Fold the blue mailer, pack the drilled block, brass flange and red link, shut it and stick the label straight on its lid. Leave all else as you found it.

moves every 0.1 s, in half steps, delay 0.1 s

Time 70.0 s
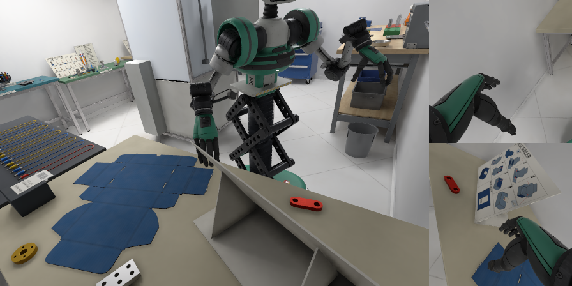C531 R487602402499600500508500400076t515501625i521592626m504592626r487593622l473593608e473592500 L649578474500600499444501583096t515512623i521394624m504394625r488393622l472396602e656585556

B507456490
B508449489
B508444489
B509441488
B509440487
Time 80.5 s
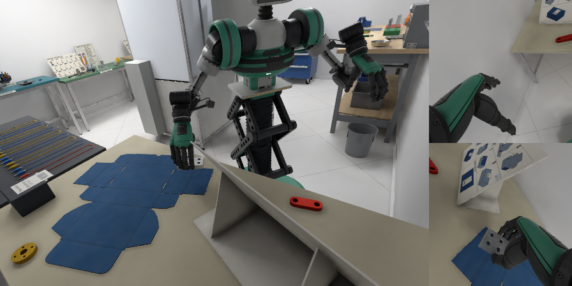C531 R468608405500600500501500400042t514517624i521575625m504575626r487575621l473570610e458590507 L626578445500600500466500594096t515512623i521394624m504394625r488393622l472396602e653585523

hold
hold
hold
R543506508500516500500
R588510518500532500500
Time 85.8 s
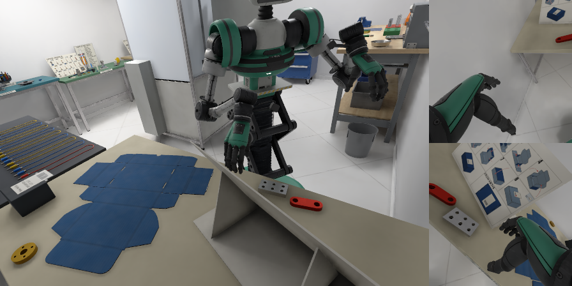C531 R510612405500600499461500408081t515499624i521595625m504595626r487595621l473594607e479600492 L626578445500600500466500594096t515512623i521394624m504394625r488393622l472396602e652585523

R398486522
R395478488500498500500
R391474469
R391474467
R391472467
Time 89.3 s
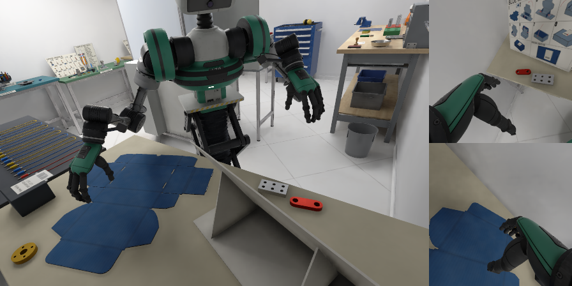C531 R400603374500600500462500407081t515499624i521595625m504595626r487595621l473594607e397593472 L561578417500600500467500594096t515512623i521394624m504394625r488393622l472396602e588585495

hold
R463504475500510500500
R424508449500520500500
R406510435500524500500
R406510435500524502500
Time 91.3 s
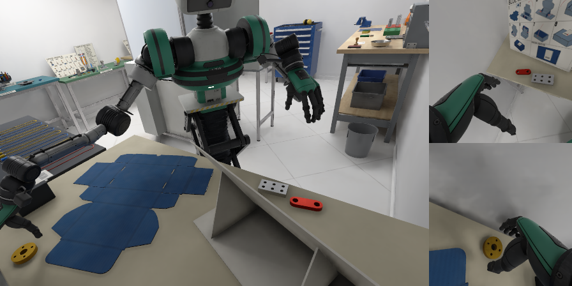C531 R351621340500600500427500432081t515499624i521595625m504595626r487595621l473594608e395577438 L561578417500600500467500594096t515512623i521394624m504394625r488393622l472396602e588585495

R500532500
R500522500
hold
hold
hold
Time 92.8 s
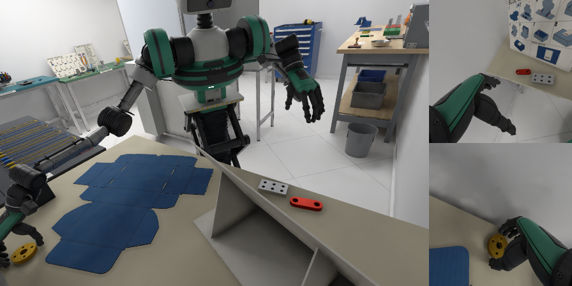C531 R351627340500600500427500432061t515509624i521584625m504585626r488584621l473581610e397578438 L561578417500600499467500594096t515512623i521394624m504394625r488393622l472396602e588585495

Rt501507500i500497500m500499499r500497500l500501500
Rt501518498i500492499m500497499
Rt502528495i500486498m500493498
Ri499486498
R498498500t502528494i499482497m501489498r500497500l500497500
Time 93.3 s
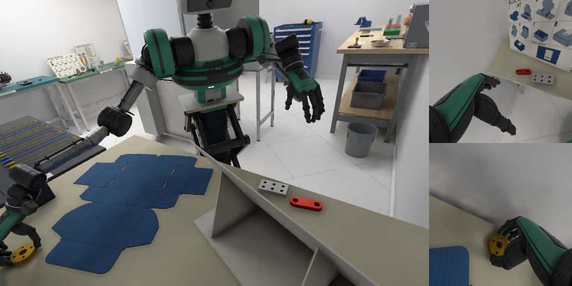C531 R351627340500600500427500432051t516515624i521580625m504582625r488578621l472580609e397578438 L561578417500600499467500594096t515512623i521394624m504394625r488393622l472396602e588585495

Rr500496500l500495500
Rr500496500l500496500
hold
R500488502
R500468500
R515456508
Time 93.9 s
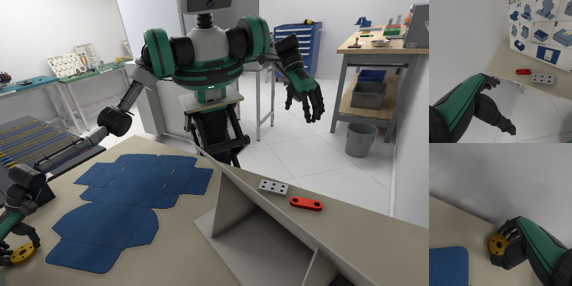C531 R351626340500600500427500432050t516515624i521580625m504581625r488574621l472575609e396578438 L561578417500600500467500594096t515512623i521394624m504394625r488393622l472396602e588585495

R543458526e491522539
R566470545e494536556
R578474553500502500500
R583476556
R583478556
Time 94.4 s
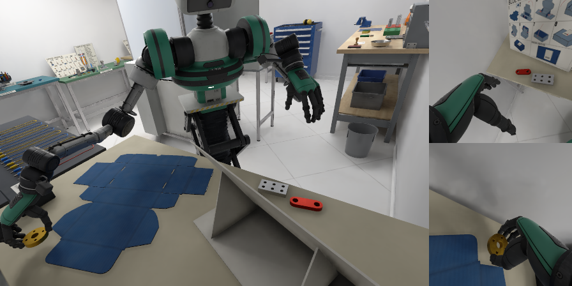C531 R363617348499600499426499433050t516515624i521580625m504581625r488574621l472575609e395584448 L561578417500600500467500594096t515512623i521394624m504394625r488393622l472396602e588585495

R583478554502502498500
R583478554
R583478556
R583478556502502498500
R583476556e514514530
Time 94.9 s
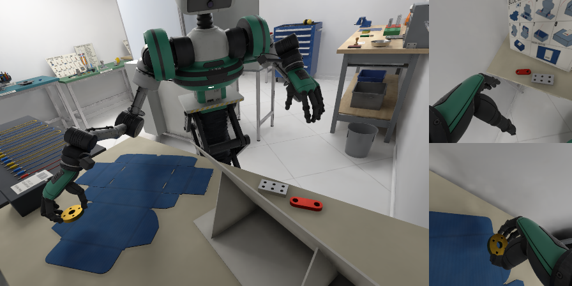C531 R384612362499600499425499434050t516515624i521580625m504581625r488574621l472575609e400592460 L561578417500600500467500594096t515512623i521394624m504394625r488393622l472396602e588585495

R583476554e512512528
R565482543
R533492523
R509498505500502500500
hold
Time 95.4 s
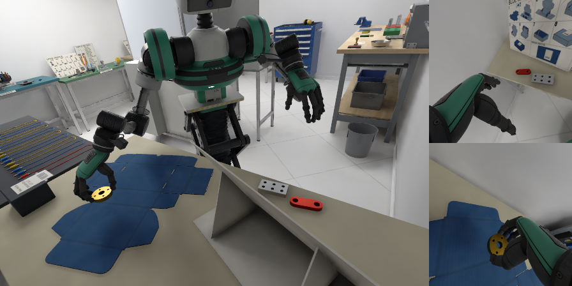C531 R401607374500600500425499434050t516515624i521580625m504581625r488574621l472575609e403595466 L561578417500600500467500594096t515512623i521394624m504394625r488393622l472396602e588585495

hold
hold
B499502498
B497510492
B494522484
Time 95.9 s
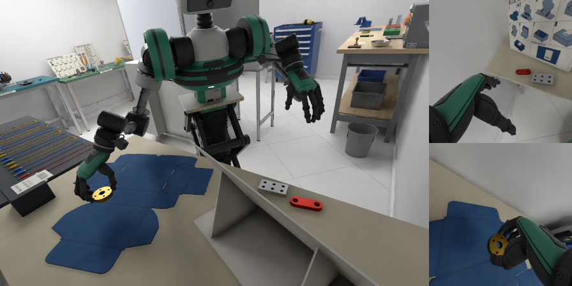C531 R401608374500600500424499435050t516515624i521580625m504581625r488574621l472575609e403595467 L561578417500600500467500594096t515512623i521394624m504394625r488393622l472396602e588585495

B491533476
Rt500528493 B489540471
B488544468
B489544468
Rr500496499 B490540471
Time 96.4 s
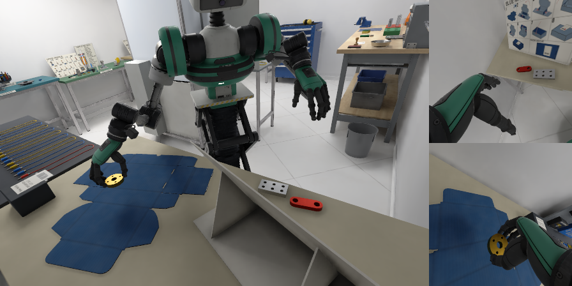C531 R405607392500600500419499442050t515515624i521580625m504581625r488574622l472575609e415595484 L568578421500600499475501597096t515512623i521394624m504394625r488393622l472396602e602585496

B491532476
B493522484
Rt502527494r500499500 B497511492
hold
hold
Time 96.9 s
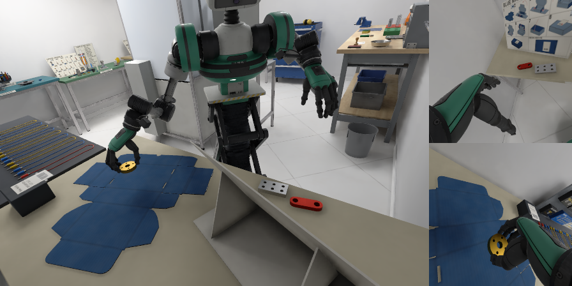C531 R410607407499600499414499448050t515515624i521580625m504581625r487572621l472575609e426595497 L575578424500600499482501598096t515512623i521394624m504394625r488393622l472396602e613585496

hold
hold
hold
hold
Rt502526494i499484497
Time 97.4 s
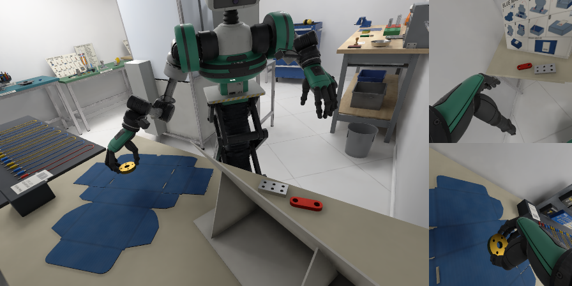C531 R410607406500600500414499448050t515515624i521580625m504581625r487572621l472575609e426595497 L574578424500600499482500598096t515512623i521394624m504394625r488393622l472396602e613585496

hold
hold
hold
R548500503500490500500
R594504505500480500500
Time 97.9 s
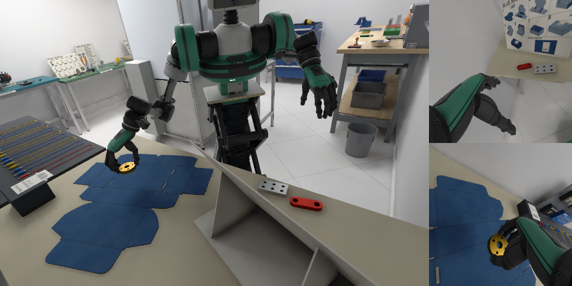C531 R409608406500600500414499448050t515515624i521579625m504581625r487572621l472575609e426595497 L574578423500600500482500598096t515512623i521394624m504394625r488393622l472396602e613585496

R616508506500474500500
R614506506500474500500
R614506506500474498500e514508500
R614506506500474498500
R614508506500474500500
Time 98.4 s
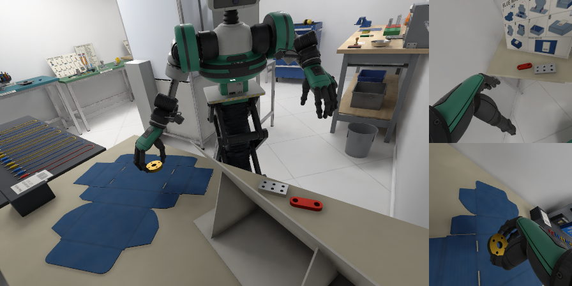C531 R437610407499600500427499432050t515515624i521579625m504581625r487572621l472575609e431598499 L574578424500600500482500598096t515512623i521394624m504394625r488393622l472396602e613585496

R615508504500474500500
R614506506500474498500
R614506506500474498500
R614506506500474498500e532506476
R614506506500474498500e532506472
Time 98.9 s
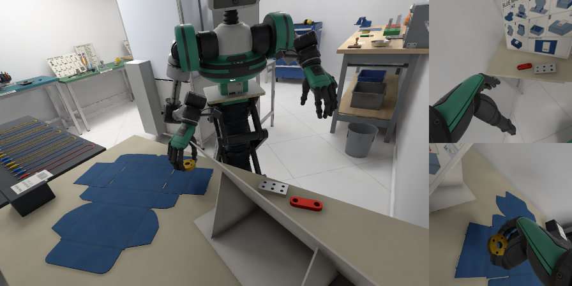C531 R467612409499600500445499416050t515515624i521579625m504581625r487572621l472575609e438600495 L574578423500600500482500598096t515512623i521394624m504394625r488393622l472396602e613585496

R614506506500474498500
R614508506500474498500
R614506506500474498500
R609510503500476500500
R585530487500484500500e532496470
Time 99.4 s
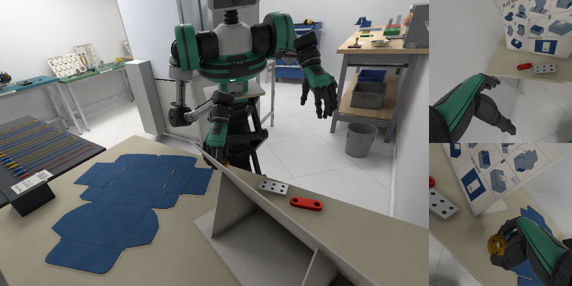C531 R497614410500600500466500406050t515515624i521579625m504581625r487572621l472575609e449602488 L574578423500600500482500598096t515512623i521394624m504394625r488393622l472396602e613585496

R554548471500492498500e507490465
R524546475500496498500r501501500e493492477
R505532491e490498497
R500524500
R498522502m500490498r500498500
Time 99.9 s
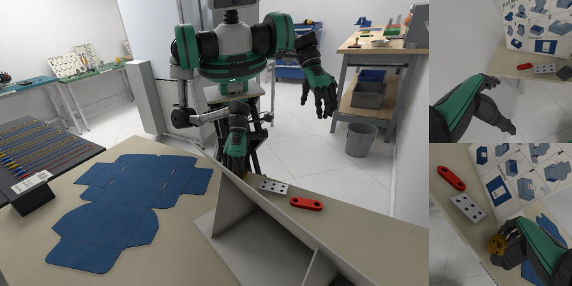C531 R510624406499600500474500403050t515515624i521579625m504581625r488572621l472575609e453601482 L574578423500600500482500598096t515512623i521394624m504394625r488393622l472396602e613585496

R498514502
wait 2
R498502500t501514498i500492499m500495499r500499500
Rt499500500i500500501m500500501r501500500
Rt500499500i500501500m500501500r500501500l500501500
Rt500499500i500502500m500502500r500502500l500502500
Rt500499500i500502500m500502500r500503500l500503500
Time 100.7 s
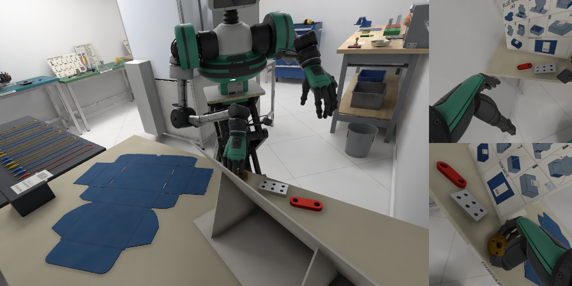C531 R510627406500600500474500403054t516512624i522581626m504582626r488573621l472575609e452601483 L574578424500600499482500598096t515512623i521394624m504394625r488393622l472396602e613585496

Rt500498500i500503500m500503500r500503500l500504500
R500500500t500491500i500507500m500508500r500513500l500512500
Rt499493500i500505500m500505500r500513500
Rt499496500m500502500l500507499
Ri499500500
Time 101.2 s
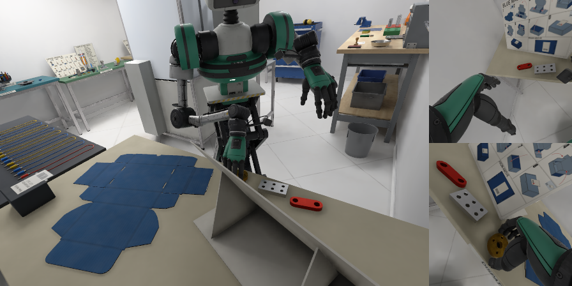C531 R510627406500600500474500403068t515505624i522587626m503589626r488585621l472588610e452601483 L574578424500600500482500598096t515512623i521394624m504394625r488393622l472396602e613585496

hold
Rt500501500
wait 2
R500474502
R497446506
R487426518498498500500
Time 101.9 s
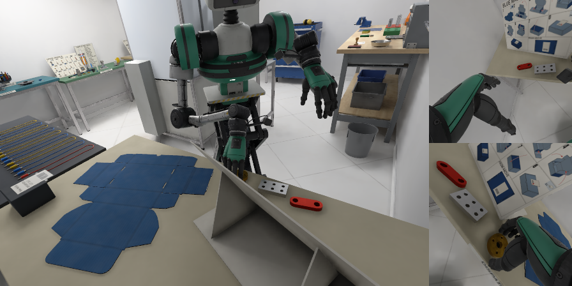C531 R510625406500600500474500403067t515506624i521588626m503588626r488588621l472588609e452601483 L574578424500600500482500598096t515512623i521394624m504394625r488393622l472396602e613585496

R476424527498492500500
R472440514494480499500
R472458496490470499500
R472468484486464498500e433486501
R472470482486462498500
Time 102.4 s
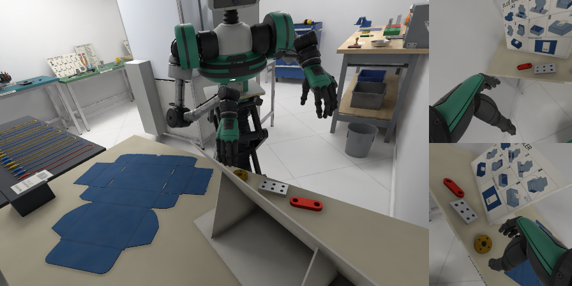C531 R505609409501600495487495401067t515506624i521588626m503588626r488588621l472588609e446600483 L574578424500600499482500598096t515512623i521394624m504394625r488393622l472396602e613585496

R470470482486464498500
R470468484486464498500
R472468484486464498500
R472468482486464498500
R470470482486464498500
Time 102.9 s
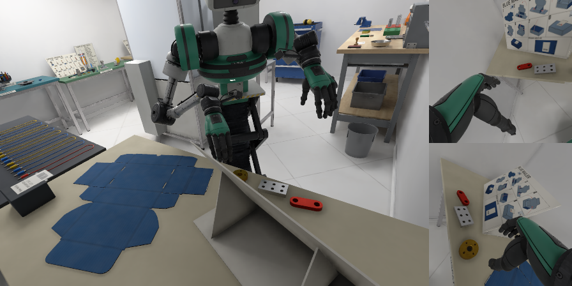C531 R497601404505598483520482404067t515506624i521588626m503588626r488588621l472588609e429594484 L574578424500600499482501598096t515512623i521394624m504394625r488393622l472396602e613585496

R472470484488466498500
R483480490492478499500
hold
hold
hold
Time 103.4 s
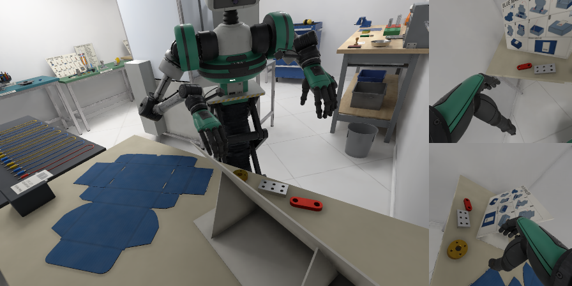C531 R492595400511597476542474413067t515506624i521588626m503588626r488588621l472588609e418587485 L574578424500600500482500598096t515512623i521394624m504394625r488393622l472396602e613585496

hold
hold
Re519516511
Re540532520
Re551540523
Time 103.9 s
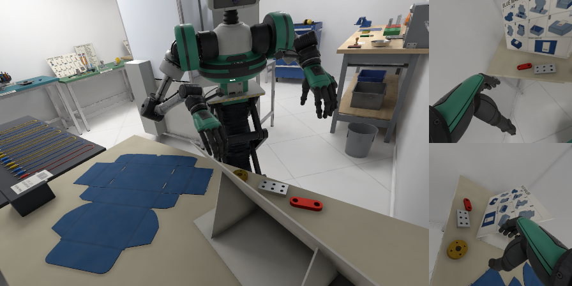C531 R492595400511597477541474413067t515506624i521588626m503588626r488588621l472588609e419589486 L574578423500600499482500598096t515512623i521394624m504394625r488393622l472396602e613585496

Re555538524
Re548532519
hold
R500500500500500500500
hold
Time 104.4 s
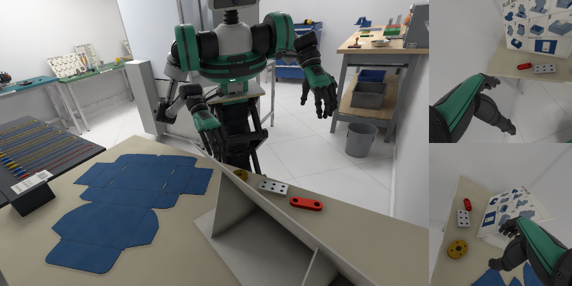C531 R492595400511597477541474413067t515506624i521588626m503588626r488588621l472588609e431597491 L574578424500600500482500598096t515512623i521394624m504394625r488393622l472396602e613585496

hold
hold
Le472520498
Le446536499
Le434540497
Le434536497
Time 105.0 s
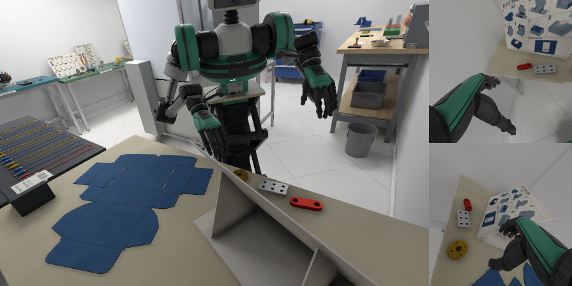C531 R492595400511597476541474413067t515506624i521588626m503588626r488588621l472588609e431597490 L574578424500600499482500598096t515512623i521394624m504394625r488393622l472396602e608589496

Le432532497
Le444522496
hold
hold
hold
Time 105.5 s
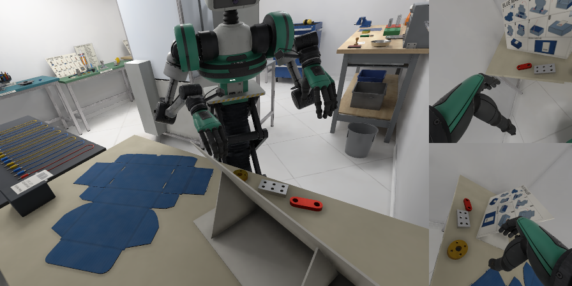C531 R492595400511597477541474413067t515506624i521588626m503588626r488588621l472588609e431596490 L574578424500600500482500598096t515512623i521394624m504394625r488393622l472396602e593595495

B500500497
B498498489
B496495476
B495492463
B493490452
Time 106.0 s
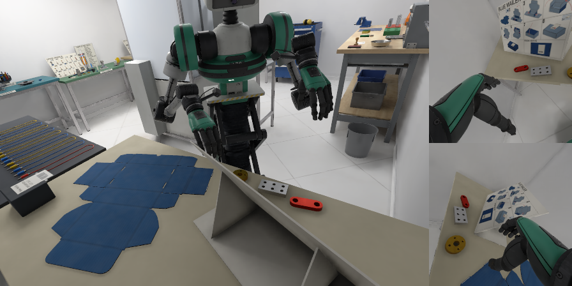C531 R486595402509597476537474411067t515506624i521588626m503588626r488588621l472588609e429596494 L568578421500600500487500599096t515512623i521394624m504394625r488393622l472396602e592595493

B491488442
B490486433
B490485426
B488485422
B488485420
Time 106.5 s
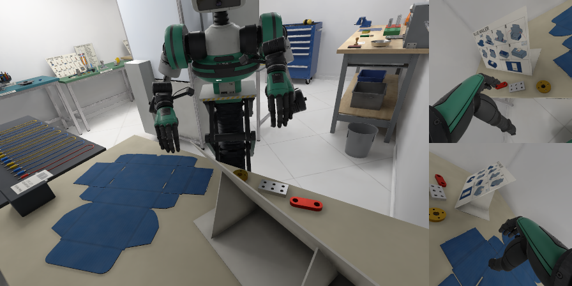C531 R451595416504597474515474405067t515506624i521588626m503588626r488588621l472588609e418596517 L536578416500600500510500599096t515512623i521394624m504394625r488393622l472396602e577595481

B488484421
R502498502 B489484424
B489485429
B490487435
B492489444
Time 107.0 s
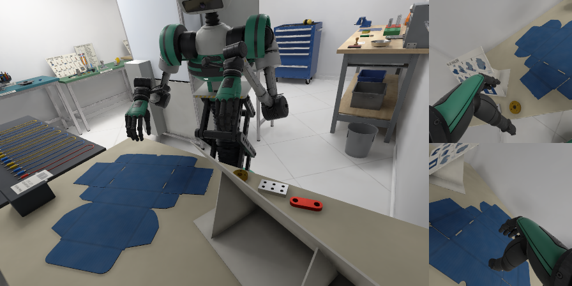C531 R416595443497597474489474404067t515506624i521588626m503588626r488588621l472588609e412596549 L498578419500600500537500593096t515512623i521394624m504394625r488393622l472396602e555595470

B494491455
B495493467
B497496480
hold
hold
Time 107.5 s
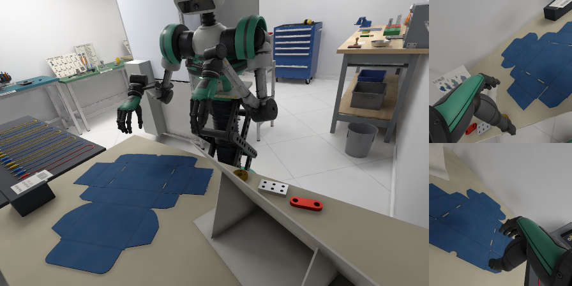C531 R403595458494597475477474406067t515506624i521588626m503588626r488588621l472588609e412596567 L481578425500600499549501587096t515512623i521394624m504394625r488393622l472396602e542595467

hold
hold
hold
hold
Rt507504501i501506499m501501500
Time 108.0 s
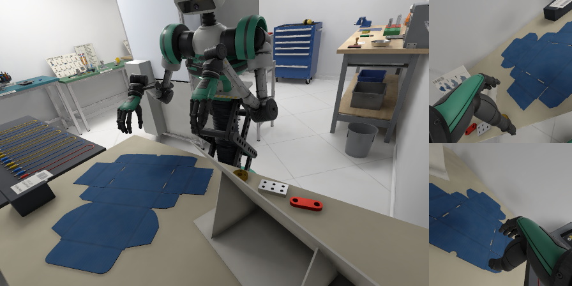C531 R403595458494597475477474406067t515506624i521588626m503588626r488588621l472588609e412596567 L481578424500600500549501587096t515512623i521394624m504394625r488393622l472396602e542595467

Rt532522499i504520496m501516501r499507501l499503499
Rt551548485i509542484m501538496r496526497l495511496
Rt544569467i511547473m501557479r493542488l487524487
Rt523557466i509531478m501546475r491544478l483527481
Rt503534477i505515486m501527479r493532477l485521480
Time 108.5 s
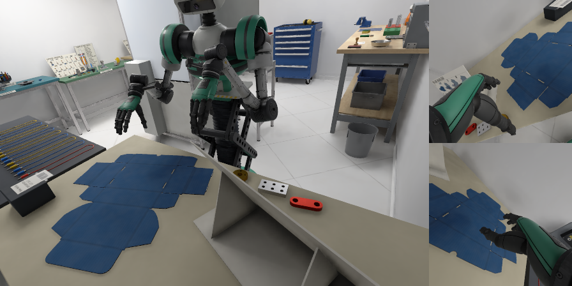C531 R403595458494597475477474406059t573563603i531635605m505639615r482624615l463606601e412596567 L481578424500600500549501587096t515512623i521394624m504394625r488393622l472396602e542595467

Rt496515490i502507491m501511488r496517483
Rt496507496
R500500500i500502497m500498503r500499501 L500500500
R476508487502496498500i499497504m500491511r501492509l500499501 L492520483499500494500
R440520466505490495500i499492509m500486515r501488512l501494505 L481550459498500486500
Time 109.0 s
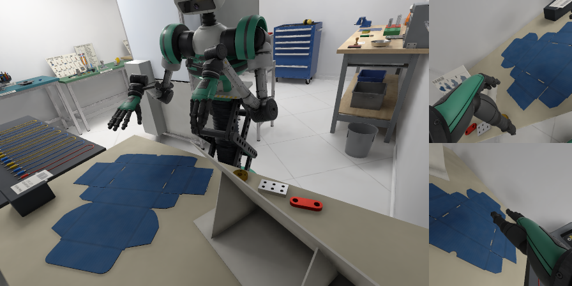C531 R403595458494597475477474406047t569587587i534643597m506655600r477646596l452619588e412596567 L481578424500600499549501587096t515512623i521394624m504394625r488393622l472396602e542595467

R416528450507484491500m500488511r502487512 L473570444498500482500
R410530447507484491500i499492506m500486510r502483513l501495504 L472576440497500479500
R410528449507484491500i499493505m500481511r502481512l501495503 L474574440497500479500
R412528450505484493500i498489507m500490506r501489507l501495503 L474574442497500481500
R412528450505484493500m500491505r501493504l502494503 L474574442497500481500
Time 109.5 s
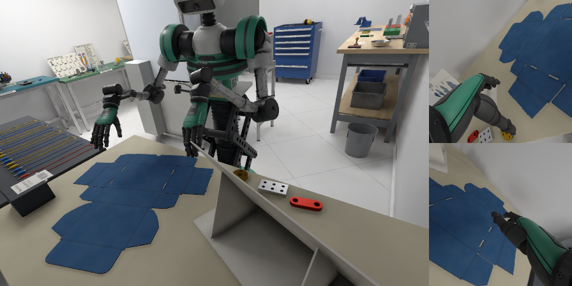C531 R382603445504598482489483402027t569587587i532631609m506629621r480620617l455607600e402591555 L475596409518598498548493588096t515512623i521394624m504394625r488393622l472396602e542594464

R412528450505486493500i499489506l502494502 L474574442497500481500
R410528447507486493500i500498501m500498501r500499500l498509492 L477576444496500485500
R412530448507484493500t498501499i500496502m500496502r500498501l498506495 L485580449
R440544451505488495500t497502499i499493504m500493503r501495502l500499500 L492560467
R480566457t496503499r501494502 L498528488
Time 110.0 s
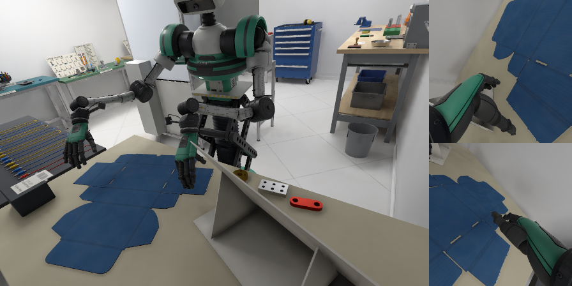C531 R360611432514599490502489401018t567588586i531620615m506623625r481616619l455607598e394579534 L470616395530595496546489588096t515512623i521394624m504394625r488393622l472396602e537591461

R500558470t495504498i499495503m500494502
R504528488t503498501i500501499m500505498r499504498l501496502
R500504498498500502500
hold
Rm500502499
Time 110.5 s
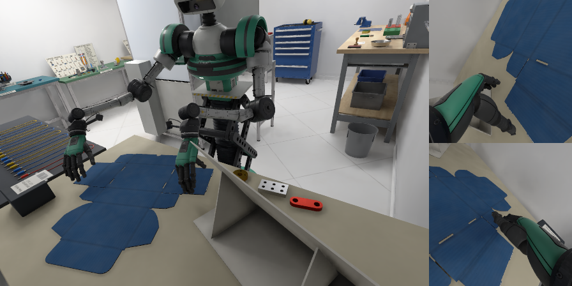C531 R359620427514598490503489401016t568588587i530615617m506623625r481616619l457599603e395576525 L470617394529596496547490588096t515512623i521394624m504394625r488393622l472396602e537591461

hold
R498510500 L500516500
R492522497 L498540500
R488530496 L498546502
R486530496 L500532500
R490526499 L502518500
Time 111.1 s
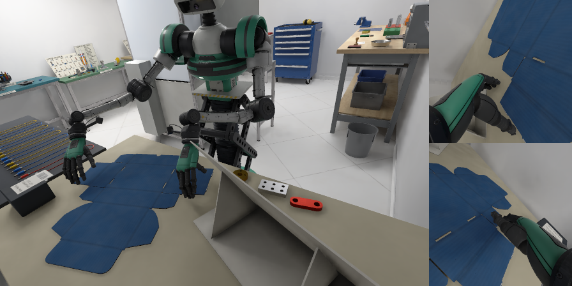C531 R358624426514598490503489401017t569588587i530616617m506624624r480616618l457599603e396575523 L470624394529596496547489588096t515512623i521394624m504394625r488393622l472396602e537592463

R496520499 L502514500
R502518500 L500510502
R500514500
R500510500 L500504500
hold
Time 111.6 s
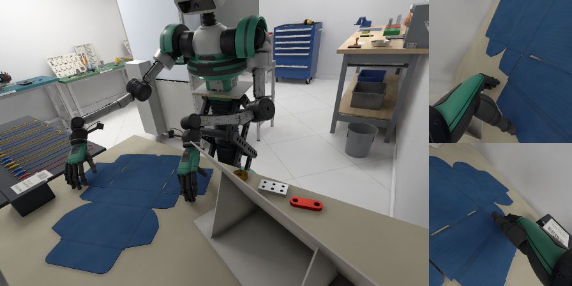C531 R356629426514598490503489401017t569588587i530616617m506624624r480616618l457599603e396573520 L470627394529596495547490588096t515512623i520394624m504394625r488393622l472396602e537593464

R500504500
hold
Li502500500
hold
R505502505m499499500 L499504508
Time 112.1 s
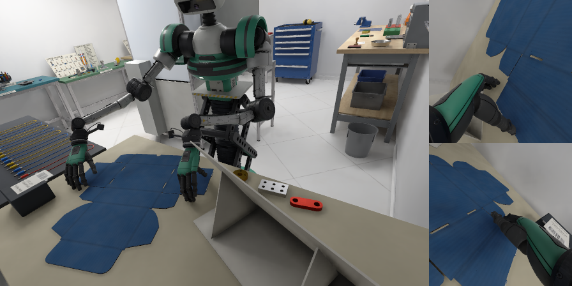C531 R356630426514598489503489401018t569588587i530616617m506625624r480616618l457599603e396573520 L470627394529596495547491588096t515512623i520394624m504394625r488393622l472396602e537593464

R513502510 L494504517
R518504515 L489504523
R520504517m500498501 L488504527i502502501
R522504519m500497502 L490504529
R523502521m501496502r501499501 L490502531i502503501
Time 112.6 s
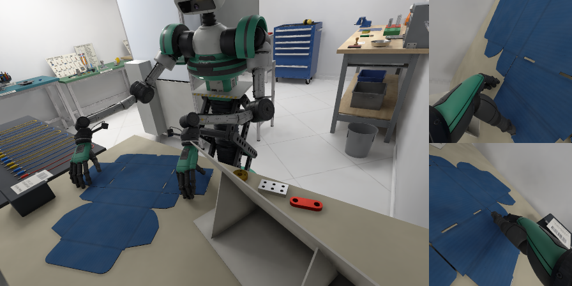C531 R360630429514598489503488401018t569588587i530616617m505626623r480617618l457599603e397578526 L468627398529596495547491588096t515512623i521392623m504393625r488393622l472396602e537594465

R526502532502502498500 L496502528502504498500i502504501
R532504543502506498500m501495502 L507504523502510498500
R535504553502510498500 L515504520502512498500i501504502
R537504556502510498500m502495503 L517504521504512501500i501506502
R537504556502510498500 L519504523504514501500
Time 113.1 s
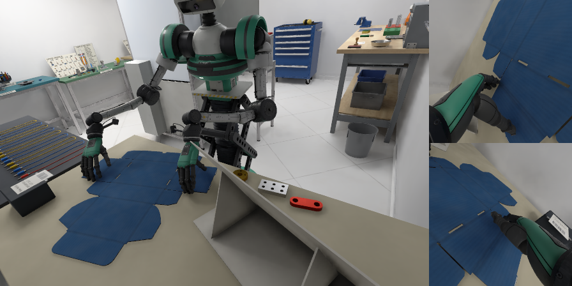C531 R367630439513598488497488401018t569588587i530616617m504625623r481617619l457599603e399587540 L469627404528596493552491585096t515512623i521392623m504394625r488393622l472396602e540596468

R537504556502510498500 L519504523502514498500
R540504560502510498500m503495502 L519504525502514498500i502505502
R544504565502512498500m503494502 L516504528502514498500
R545504569504512499500e532516575 L516504530504514499500
R547504569504512499500 L516504530504514499500i503505501
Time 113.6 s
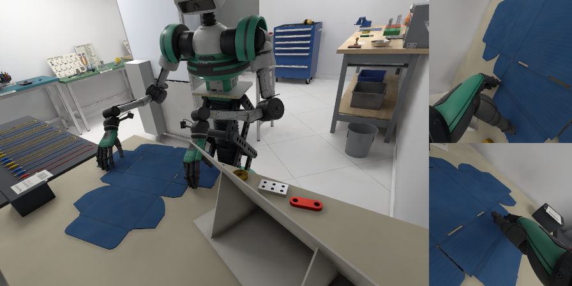C531 R377630455511598486486488402017t569588587i530616617m505624624r481616619l457599603e404593560 L473627410527596489561492579096t515512623i520395624m504394625r488393622l472396602e549597471

R547504569502512498500 L518504529502514498500
R547504569502510498500 L516504530503514496500
R547502569503510496500 L516506530505514497500i503505501
R545502569503512496500 L516506530504514499500i502506502
R542502564504512499500m502496502 L516506528502512498500i502507502
